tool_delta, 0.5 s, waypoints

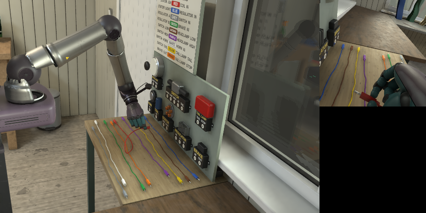R -18 659 1271, 40 91 -13, 11 -19 -98, 0, tips 18 35 106, 19 56 108, 7 45 63, -10 43 56, -22 42 51. Base. Camera 742, 3 39 92, 100 -7 0

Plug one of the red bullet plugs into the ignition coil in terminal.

R492329494509505469501t501504498i501495498m500500500r500499501l501500500 B500500500
